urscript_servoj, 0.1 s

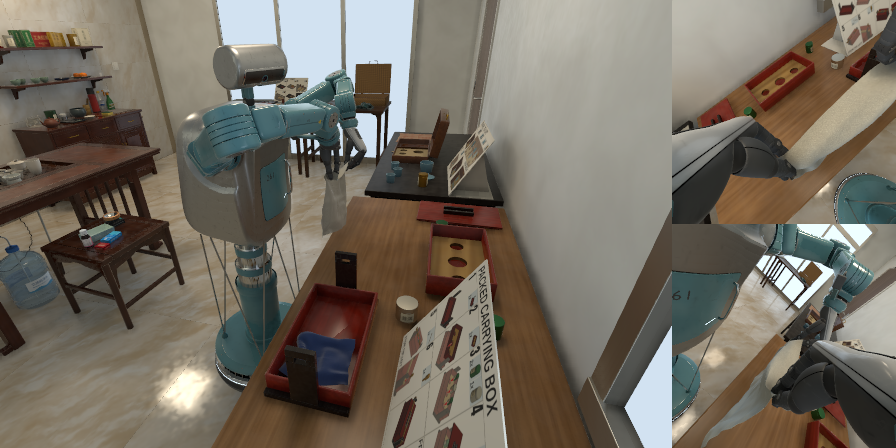R joints 130 45 -105 123 126 -49 -22, 363 -68 303, 0 0 -100, -1 100 0, 0, tips 12 39 125, 20 45 124, 2 47 125. L joints 134 52 -112 133 98 -66 78, 364 139 260, -39 -18 -90, -92 11 37, 0, tips 15 -45 125, 26 -50 126, 4 -46 125. Torso joints 278. Base. Camera 661 -1033 664, -25 85 -47, 96 27 -3
servoj([2.2705, 0.7768, -1.8408, 2.1385, 2.1976, -0.8630, -0.3894]) # right
rq_move(255) # right
set_thumb([0.012, 0.039, 0.125]) # right
set_index([0.020, 0.045, 0.124]) # right
set_middle([0.002, 0.047, 0.125]) # right
servoj([2.3349, 0.9043, -1.9563, 2.3232, 1.7179, -1.1438, 1.3676]) # left
rq_move(255) # left
set_thumb([0.015, -0.045, 0.125]) # left
set_index([0.026, -0.050, 0.126]) # left
set_middle([0.004, -0.046, 0.125]) # left
set_torso([0.278])
set_base([0.000, 0.000, 0.0000])

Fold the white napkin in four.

servoj([2.2986, 0.7815, -1.9104, 2.2447, 2.1358, -0.7666, -0.3206]) # right
set_thumb([0.017, 0.062, 0.116]) # right
set_index([0.019, 0.034, 0.118]) # right
set_middle([0.005, 0.041, 0.122]) # right
servoj([2.3931, 0.8162, -1.9415, 2.3298, 1.8074, -1.2716, 1.3750]) # left
set_thumb([0.018, -0.068, 0.116]) # left
set_index([0.019, -0.035, 0.119]) # left
set_middle([0.005, -0.040, 0.122]) # left
set_torso([0.277])
set_base([0.000, 0.000, -0.0002])
